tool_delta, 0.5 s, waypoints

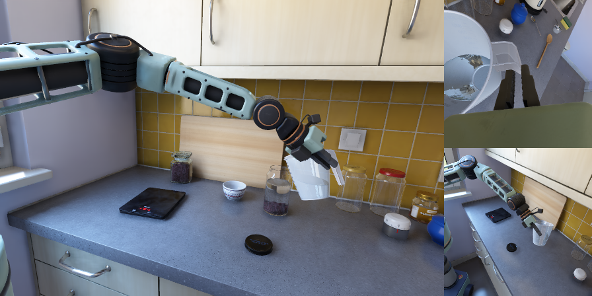R 300 154 526, 81 58 -1, 37 -53 -77, 10. Camera 374, 1 21 98, 100 -5 0

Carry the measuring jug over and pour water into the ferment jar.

R514492457474493487490
